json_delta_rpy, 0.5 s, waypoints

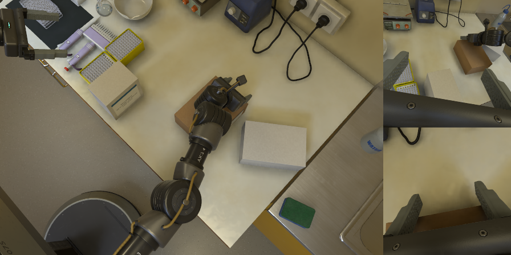R 855 -98 77, 72 0 -69, 0 -100 0, 80. L 516 269 366, 78 -43 -45, -45 -89 8, 110. Camera 421 -295 1060, 22 21 -95, 70 -71 1

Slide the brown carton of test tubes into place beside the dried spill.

{"right": {"position": {"x": -71.9, "y": 25.9, "z": 1.0}, "rotation": {"roll": 0.1, "pitch": -0.1, "yaw": 0.2}}, "left": {"position": {"x": -0.6, "y": -0.8, "z": 0.4}}}
